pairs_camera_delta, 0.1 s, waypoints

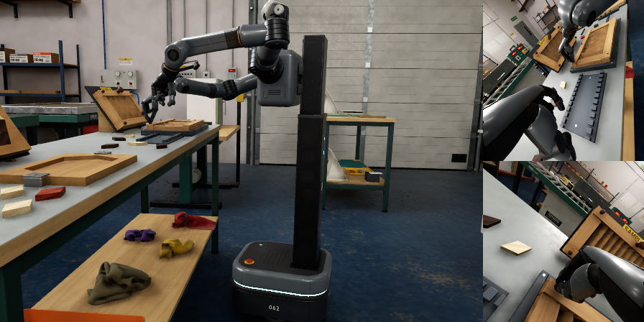R -429 -196 1897, -3 99 17, -100 -4 9, 0, tips 17 42 123, 24 52 125, 6 49 123, -13 40 60. L -292 -210 1550, -2 99 16, 69 13 -71, 26, tips 17 -17 108, 27 -75 109, 6 -43 74, -13 -41 66. Base. Camera 1051, 2 -99 -17

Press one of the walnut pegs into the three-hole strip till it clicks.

R: position x=-1 y=+9 z=+0 rotation rx=-0.5 ry=+0.2 rz=-0.3 grip=+1 thumb thumb_x=+1 thumb_y=+1 thumb_z=-1 index index_x=+1 index_y=+2 index_z=-1 middle middle_x=+0 middle_y=+6 middle_z=+1 ring ring_x=+0 ring_y=+0 ring_z=+3 | L: position x=-3 y=+1 z=+0 rotation rx=+0.0 ry=+0.0 rz=-0.2 grip=+1 thumb thumb_x=+0 thumb_y=+1 thumb_z=+0 index index_x=+0 index_y=+0 index_z=+0 middle middle_x=+0 middle_y=+0 middle_z=+0 ring ring_x=+0 ring_y=+0 ring_z=+0 | base forward=+0 left=+0 turn_left=+0.0
